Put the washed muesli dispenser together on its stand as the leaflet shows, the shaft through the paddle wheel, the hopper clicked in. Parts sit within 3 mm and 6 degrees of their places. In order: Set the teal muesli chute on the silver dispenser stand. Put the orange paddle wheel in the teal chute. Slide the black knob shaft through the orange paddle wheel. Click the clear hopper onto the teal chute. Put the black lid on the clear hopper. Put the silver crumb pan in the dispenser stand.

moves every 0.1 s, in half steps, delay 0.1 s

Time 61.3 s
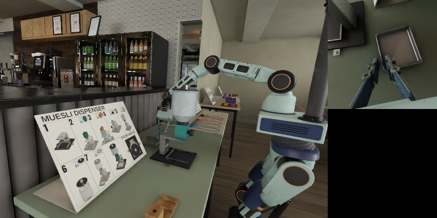C510 R500588492486587452404500528015e574472500

R500500500
hold
hold
hold
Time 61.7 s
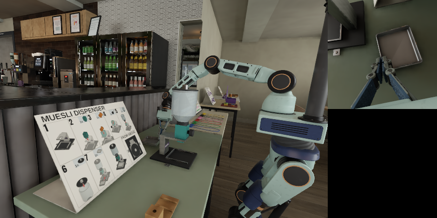C510 R500588492486587452404500528002e574472500

R500486500
R506470502
R533458515
R565456526498502502500
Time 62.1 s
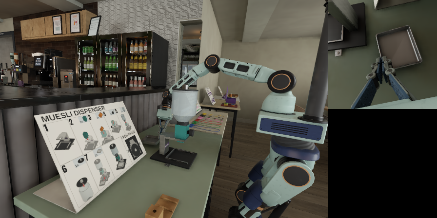C510 R501585492486587452404500528002e575469500

R589464527496504502500
R601474519496504500500
R606482504496502500500
R608486492494502500500e563446514
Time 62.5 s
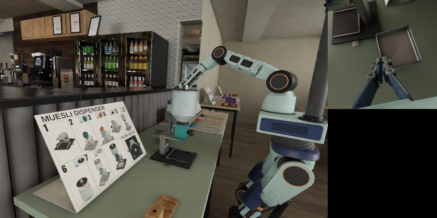C510 R518577497483586452405498531002e588455506

R607488478e558448508
R603490464496502498500
R596492451496504498500
R592494439496504500500
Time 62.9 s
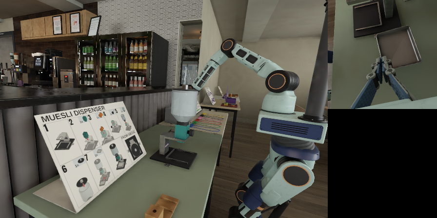C510 R541575493481585450406499533002e602444508

R580494427496502500500
R571496416496502500500
R557498406496502500500
R543498400494502500500
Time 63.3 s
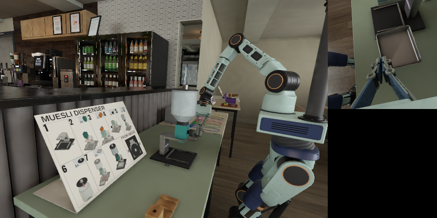C510 R560574477480584449407499536002e613436508

R524500395494504500500
R508502394496504502500
R486506392496502502500
R467510399496502502500
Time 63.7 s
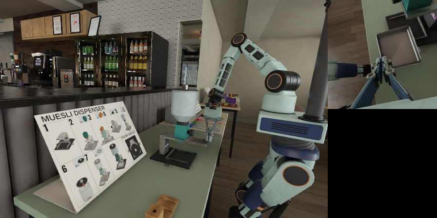C510 R566574455478582447408500539002e615437510

R445518420496502500500
R434524446496504502500
R447526478498502502500
R468522499
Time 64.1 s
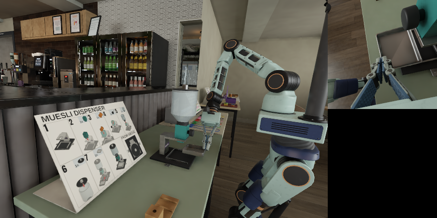C510 R556577437476581446408500540002e603447511

R484514507
hold
hold
hold
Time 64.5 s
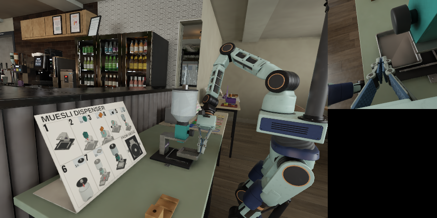C510 R551581437476581446409500541002e599451512

hold
R500500502500502502500
R498504504
R494508504
R488512506
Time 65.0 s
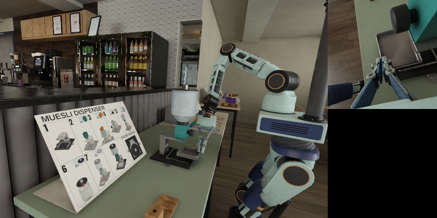C510 R551581438475581446409499541002e600452513

R484512509
R484510511
R486506512
R486502512502500500500e485488482
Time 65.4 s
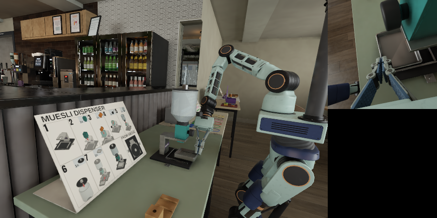C510 R548584439475580446409499541002e598453513

R486500510506500498500e477478471
R484502507510500496500
R482502507510500496500
R484502505510500496500
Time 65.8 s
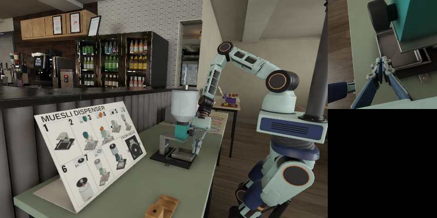C510 R545584441477583449409499541002e593450507

R484500505508500498500
R484500505
R488500502502500500500
R494500502
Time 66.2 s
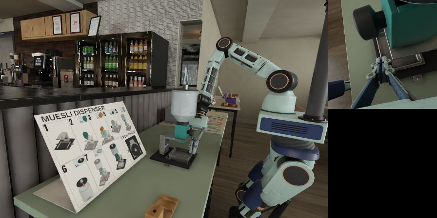C510 R542585442478586454409499541002e588446500

R498500500
hold
hold
R500500500500500500512
